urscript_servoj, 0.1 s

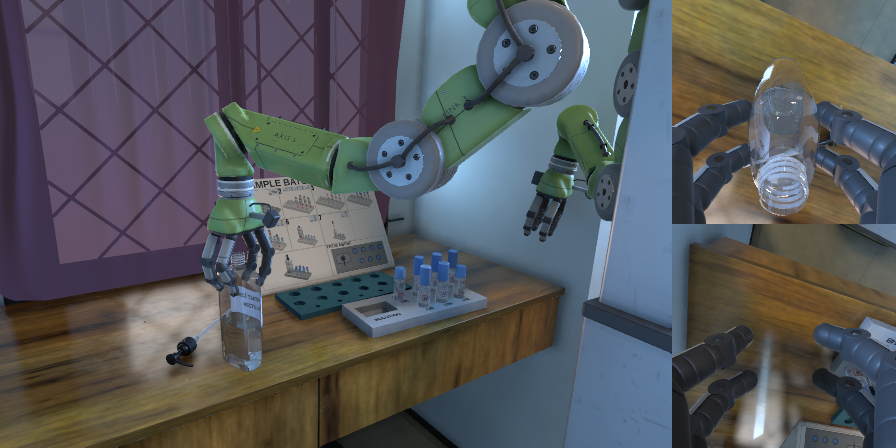R joints 37 -10 7 118 65 -140 -92, 357 -349 922, 18 9 -98, -39 92 1, 41, tips 19 -29 146, 18 29 147, -18 29 146, -18 -29 146. L joints 30 -26 63 64 44 -125 -52, 394 379 911, 0 0 -100, -42 91 0, 40, tips 18 28 147, 18 -29 146, -18 -29 147, -18 29 147. Torso joints 823. Base. Camera -331 592 1206, 85 -47 -25, -48 -88 1
servoj([0.6451, -0.1802, 0.1188, 2.0639, 1.1319, -2.4447, -1.6042]) # right
rq_move(171) # right
set_thumb([0.019, -0.029, 0.146]) # right
set_index([0.018, 0.029, 0.147]) # right
set_middle([-0.018, 0.029, 0.146]) # right
set_ring([-0.018, -0.029, 0.146]) # right
servoj([0.5263, -0.4576, 1.0943, 1.1134, 0.7632, -2.1778, -0.9059]) # left
rq_move(174) # left
set_thumb([0.018, 0.028, 0.147]) # left
set_index([0.018, -0.029, 0.146]) # left
set_middle([-0.018, -0.029, 0.147]) # left
set_ring([-0.018, 0.029, 0.147]) # left
set_torso([0.823])
set_base([0.000, 0.000, 0.0000])

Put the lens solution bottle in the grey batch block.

servoj([0.6463, -0.1806, 0.1188, 2.0643, 1.1324, -2.4448, -1.6052]) # right
rq_move(172) # right
set_thumb([0.019, -0.028, 0.146]) # right
set_index([0.018, 0.028, 0.146]) # right
servoj([0.5228, -0.4648, 1.1103, 1.1158, 0.7737, -2.1957, -0.9002]) # left
rq_move(208) # left
set_thumb([0.018, 0.006, 0.138]) # left
set_index([0.018, 0.003, 0.134]) # left
set_middle([-0.018, 0.004, 0.133]) # left
set_ring([-0.018, -0.003, 0.134]) # left
set_base([0.000, 0.000, -0.0001])
